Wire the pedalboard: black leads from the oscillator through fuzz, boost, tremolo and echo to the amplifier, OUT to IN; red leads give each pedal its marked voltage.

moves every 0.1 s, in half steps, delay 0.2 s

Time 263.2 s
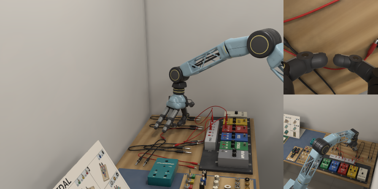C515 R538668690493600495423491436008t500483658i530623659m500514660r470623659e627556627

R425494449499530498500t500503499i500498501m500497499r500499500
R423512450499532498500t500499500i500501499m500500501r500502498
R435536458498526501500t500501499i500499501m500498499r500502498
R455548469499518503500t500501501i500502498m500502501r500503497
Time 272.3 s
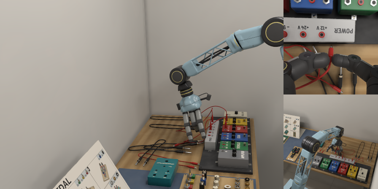C515 R561656644529594484468493405003t500486658i530597675m500512660r470597675e634543610

R523414540516532522500t500512492r500497501
R537444563517532521500i500498501r500497501
R549474577517532519500i500498501
R553492586516530517500
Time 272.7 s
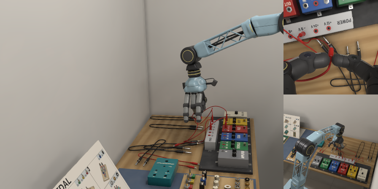C515 R564637652510599489447496415002t500486658i530596676m500512660r470596675e648533603

R553500586518528516500
R551516581519528514500
R546534570518524512500
R530556546511514506500
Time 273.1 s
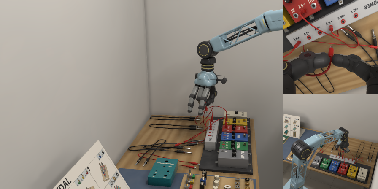C515 R575636671496600501429498429002t500486658i530595676m500512660r470595676e660528600

R512570519507506501500
R500566504
R499546498
R501524497
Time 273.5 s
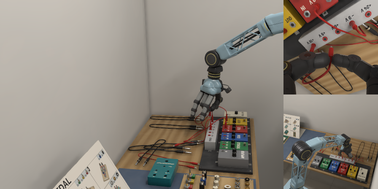C515 R580649679493599509423500437002t500486658i530595676m500512660r470595676e661528602

hold
hold
R500500500
hold
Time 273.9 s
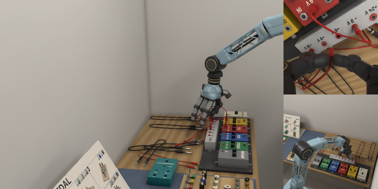C515 R580653679493599510423500436002t500486658i530595676m500512660r470595676e659529603

hold
R503500501
R506502504503500501500
R509502505504500500500
R510502504504500498500
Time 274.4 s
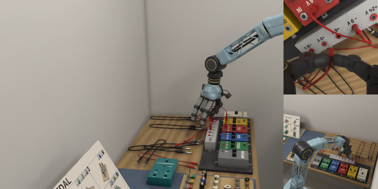C515 R580653679493599510423500436002t500486658i530595676m500512660r470595676e659529603

R509504505504500498500
R509504505504500500500
R508504503504500500500
R505506502
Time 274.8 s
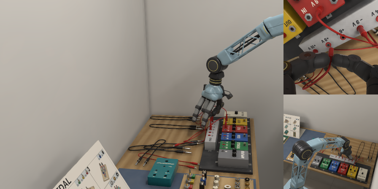C515 R582654680493599512423503436002t500486658i530595676m500512660r470595676e660529602

R502510504
R500512504
R497510503
R499510503
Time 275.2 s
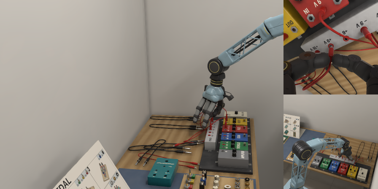C515 R583656681493599514423504436002t500486658i530595676m500512660r470595676e660529602

R500508500
R502510499499500498500
R500500500500500500500
R500498500500500500500
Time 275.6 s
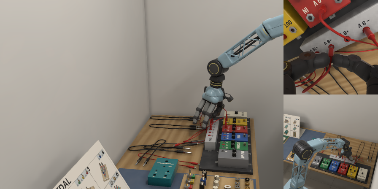C515 R583657682493599514423504436002t500486658i530595676m500512660r470595676e659529603

hold
hold
hold
hold
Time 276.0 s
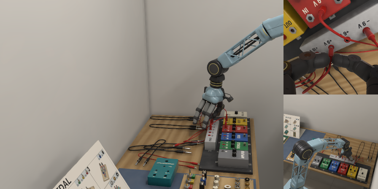C515 R583657682493599514423504436002t500486658i530595676m500512660r470595676e659529603

Rt500513492m500480487
R500502500497500497500t500517489m500474482
R500506500494500496500t500518488m500473481
R498510501488500492500
R500512500482500488500
R500512500483500490500
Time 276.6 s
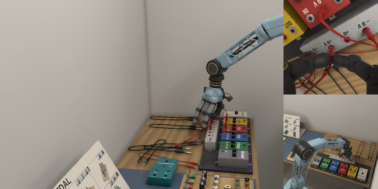C515 R583657682494599512423503436002t500487658i530595676m500512660r470595676e658530604

hold
hold
Rm500472480
R500508500t500522484m500466474
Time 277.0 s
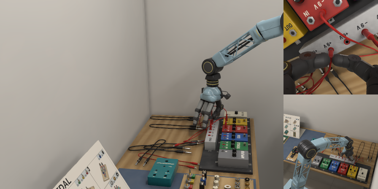C515 R583658682500600502423502436002t500487658i530595676m500512660r470595676e654533609

R500512500m500466473
hold
hold
hold
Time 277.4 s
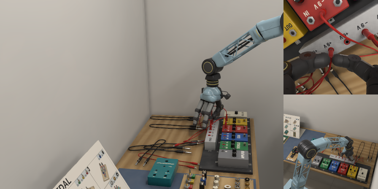C515 R583658682500600502423502436002t500487658i530595676m500512660r470595676e654533609

R499510498
R500516500
R500520500
R500522500
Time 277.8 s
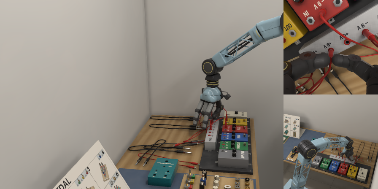C515 R583659682500600502423502436002t500487658i530595676m500512660r470595676e654533609

R500524500
R500526500
hold
hold
R500514500i500501499m500466475r500501500
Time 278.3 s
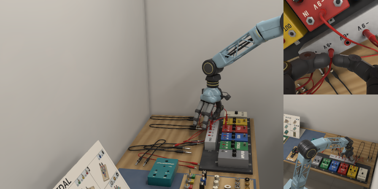C515 R583659682500600503423502436003t500487658i530595676m500513660r470595676e654533609

R500504500t500514491i500510495m500476485r500510495
R500502500t500502497i500523486m500494496r500520489
R500500500t500495500i500522486m500504500
R500488500t500494499i500516489m500506500r500519487
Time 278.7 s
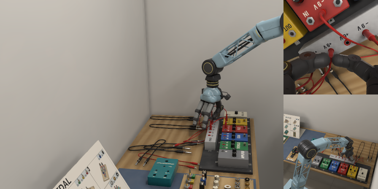C515 R583659682500600502423502436002t500486658i530600674m500512660r470600674e654533609

R498470501t500493500i500511492m500507501r500513489
R498448501t500496500i500507494m500504500r500509492
R494438496500506500500t500499500i500504496m500501500
R469446478498530501500
